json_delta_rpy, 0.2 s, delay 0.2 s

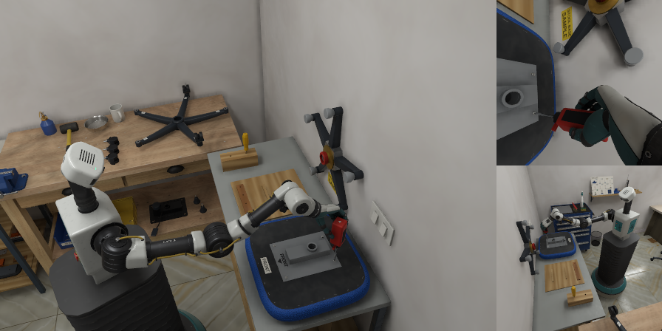R 705 -478 235, 15 -54 -83, 94 33 -5, 36, tips 13 20 124, 20 71 126, 4 71 125, -13 71 122, -28 71 110. Base. Camera -18 -1116 1337, 40 66 -64, 82 -56 -7

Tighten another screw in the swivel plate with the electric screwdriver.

{"arm": {"position": {"x": -1.1, "y": 0.1, "z": -0.5}, "grip": 0.22}}
